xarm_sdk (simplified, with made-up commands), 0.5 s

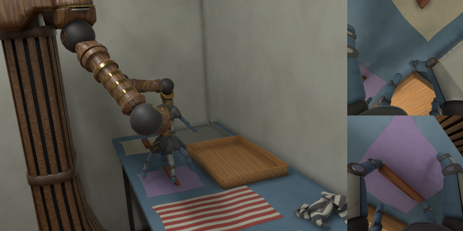R 401 -163 42, 0 0 -100, 0 100 0, 155, tips 0 -91 179, 116 0 177, 0 83 179, -116 0 177. L 490 130 109, 0 0 -100, 0 100 0, 37, tips 0 28 179, 146 0 157, 0 -28 179, -144 0 160. Base. Camera 98 -1669 725, 22 94 -26, 97 -25 -8
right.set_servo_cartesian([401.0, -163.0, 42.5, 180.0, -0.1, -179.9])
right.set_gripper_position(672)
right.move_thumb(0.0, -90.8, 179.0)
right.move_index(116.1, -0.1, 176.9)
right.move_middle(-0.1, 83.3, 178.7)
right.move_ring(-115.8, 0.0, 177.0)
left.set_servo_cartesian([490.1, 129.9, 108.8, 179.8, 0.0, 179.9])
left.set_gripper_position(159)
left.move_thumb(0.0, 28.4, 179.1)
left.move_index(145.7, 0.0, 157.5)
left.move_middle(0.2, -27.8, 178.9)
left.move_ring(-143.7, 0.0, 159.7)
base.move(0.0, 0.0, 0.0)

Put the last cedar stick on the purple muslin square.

right.set_servo_cartesian([401.0, -163.5, 27.5, 180.0, -0.1, -179.9])
right.set_gripper_position(608)
right.move_thumb(0.0, -78.5, 179.7)
right.move_index(116.0, -0.1, 176.9)
right.move_middle(-0.1, 64.5, 178.6)
right.move_ring(-115.7, 0.0, 177.0)
left.set_servo_cartesian([490.1, 129.9, 108.8, 179.9, 0.0, 179.9])
left.move_thumb(0.0, 28.2, 179.0)
left.move_index(145.8, 0.0, 157.4)
left.move_middle(0.2, -28.1, 179.0)
left.move_ring(-146.9, 0.0, 156.5)
